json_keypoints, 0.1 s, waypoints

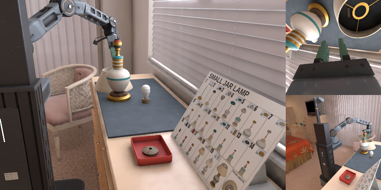R 410 -442 225, -37 -13 -92, 93 -4 -37, 29. Base. Camera -1107 -350 498, 93 -16 -33, -17 -99 0
{"arm": {"points": [455.0, -426.2, 335.7, 387.9, -440.8, 234.4, 433.0, -442.6, 216.4]}, "base": [0.0, 0.0, 0.000]}

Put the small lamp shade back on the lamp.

{"arm": {"points": [470.0, -426.3, 279.4, 398.9, -451.5, 182.9, 440.4, -438.3, 161.2]}, "base": [0.4, 0.0, 0.000]}
